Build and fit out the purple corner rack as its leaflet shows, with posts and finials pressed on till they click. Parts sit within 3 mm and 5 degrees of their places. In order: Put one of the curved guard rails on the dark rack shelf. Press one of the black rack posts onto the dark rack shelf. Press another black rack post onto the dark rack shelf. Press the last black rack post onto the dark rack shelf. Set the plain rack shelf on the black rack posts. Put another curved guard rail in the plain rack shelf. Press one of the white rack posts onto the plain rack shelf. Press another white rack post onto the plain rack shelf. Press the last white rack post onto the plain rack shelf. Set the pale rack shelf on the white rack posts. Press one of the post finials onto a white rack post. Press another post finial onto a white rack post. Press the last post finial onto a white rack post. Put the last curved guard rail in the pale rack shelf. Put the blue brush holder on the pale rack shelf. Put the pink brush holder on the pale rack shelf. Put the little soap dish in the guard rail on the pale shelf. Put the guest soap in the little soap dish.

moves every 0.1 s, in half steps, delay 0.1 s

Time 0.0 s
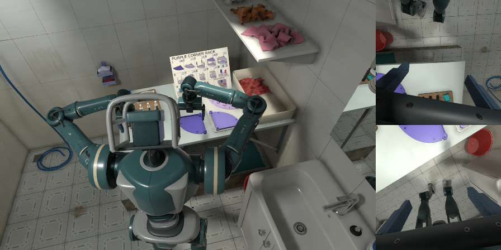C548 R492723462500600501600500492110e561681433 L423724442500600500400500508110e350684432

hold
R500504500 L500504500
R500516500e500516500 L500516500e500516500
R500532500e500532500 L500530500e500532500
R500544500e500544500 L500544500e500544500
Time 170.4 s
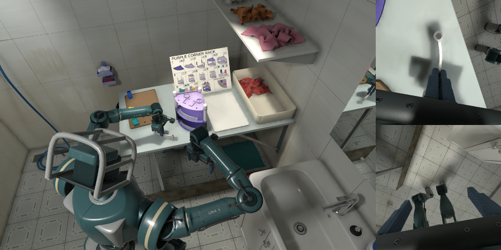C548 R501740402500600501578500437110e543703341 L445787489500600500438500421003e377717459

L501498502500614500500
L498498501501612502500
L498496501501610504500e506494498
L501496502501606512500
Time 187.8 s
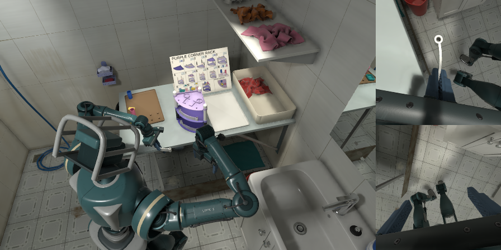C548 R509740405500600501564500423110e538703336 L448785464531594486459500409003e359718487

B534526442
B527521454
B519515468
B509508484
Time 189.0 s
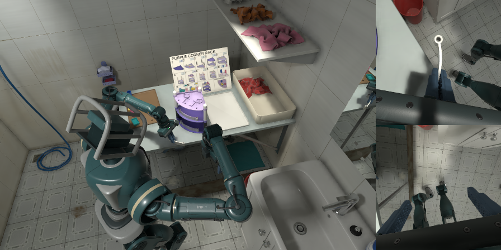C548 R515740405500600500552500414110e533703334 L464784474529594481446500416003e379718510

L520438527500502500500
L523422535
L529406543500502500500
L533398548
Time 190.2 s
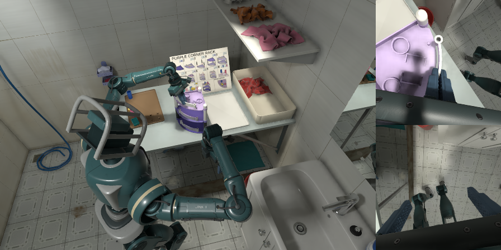C548 R515740405500600500552500414110e533703334 L485735505527594480442500418003e398700506

L516504525
L508502514
L504500505502500499500
hold
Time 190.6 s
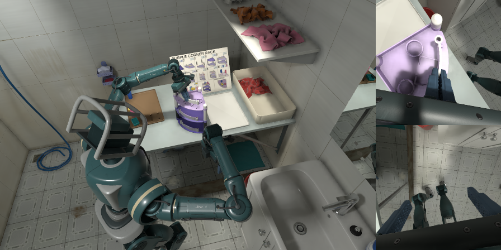C548 R515740405500600500552500414110e533703334 L488735508528594480442500418003e401701506

hold
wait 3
L497500500
L496500498
L499500498
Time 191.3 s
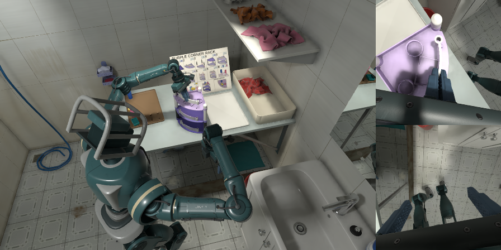C548 R515740405500600500552500414110e533703334 L487735508528594480442500419003e400701506

hold
hold
L492508493
L485514486498498501500
L487514489
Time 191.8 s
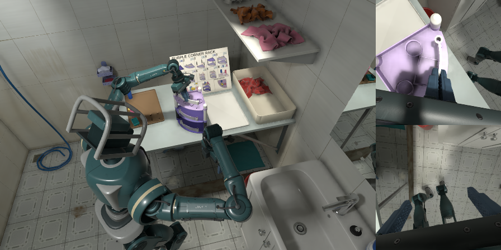C548 R515740405500600500552500414110e533703334 L486736507528594480442500419003e398701506

L496510495
L500510500
L500512500
L500514500
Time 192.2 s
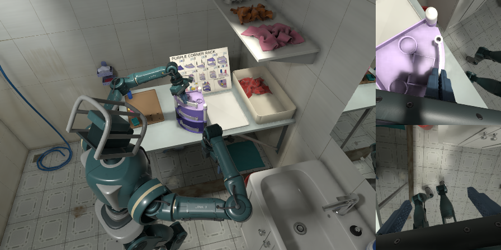C548 R515740405500600500552500414110e533703334 L485738506528594480443499418003e397702507

L500516500
L500514500
L500508500
hold
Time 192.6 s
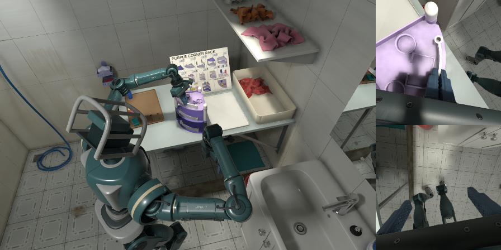C548 R515740405500600500552500414110e533703334 L485741506528594480443499418003e397704507

hold
L500502500500500500511
hold
L500500500
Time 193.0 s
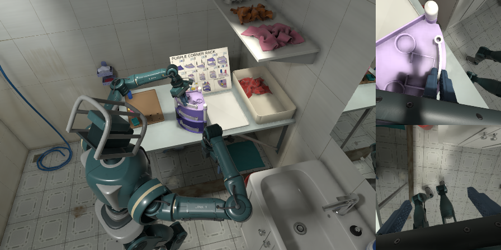C548 R515740405500600500552500414110e533703334 L485742506528594480443499418014e397704507

hold
L498494501
L495476504500498500500
L489458508499494498500e490476497
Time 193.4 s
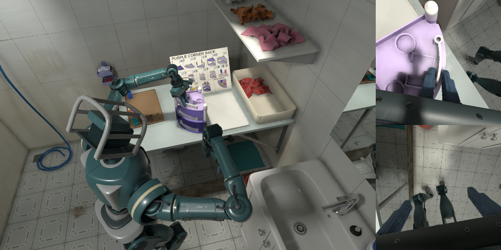C548 R515740405500600500552500414110e533703334 L485740506528594480443499418014e397703507

L466452528499484498500
L438458548499474498532
L417468563499466498500
L411476571499462498500
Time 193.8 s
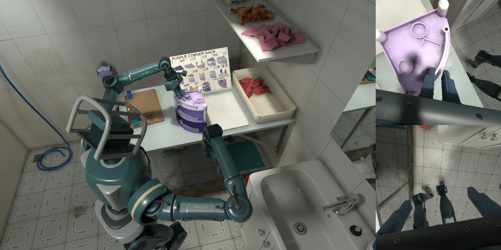C548 R515740405500600500552500414110e533703334 L473731515532593485458499409023e385700508

L407492573499460498500
L407506573499460498500
L409526572500462500500
L412542570500462500500
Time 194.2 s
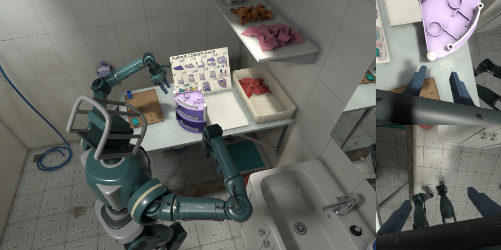C548 R515740405500600501552500414110e533703334 L454731531537593494486500401046e368704507

L411552568499462498500
L409552569500462497500
L411550571502462499500
L412550570500462500500
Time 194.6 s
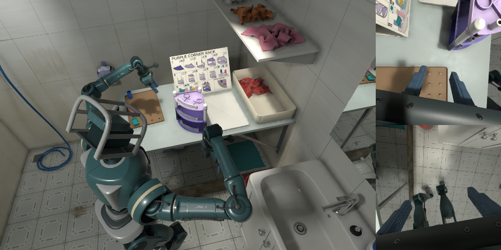C548 R515740405500600501552500414110e533703334 L435742546538592505515500401046e353711504

L414550569499464498500
L409552569500462497500
L409552569502462499500
L411550568502462499500
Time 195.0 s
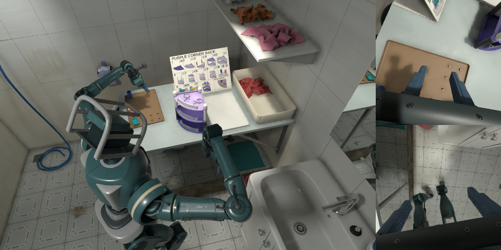C548 R515740405500600500552500414110e533703334 L418752559537592514538499408046e346714500

L412550570502462499500
L409550569502462499500
L408550568502462499500
L408550568502464499500
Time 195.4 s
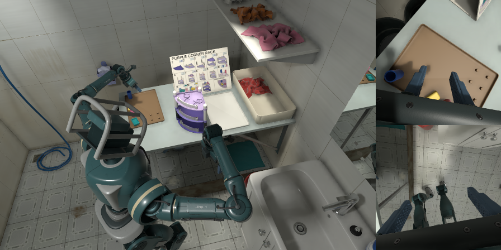C548 R515740405500600501552500414110e533703334 L397764575532591526565499424046e340717497

L414548566503466500500
L424542559503468500500
L438534548503472500500
Re500502500 L458524534502480499500e513496508
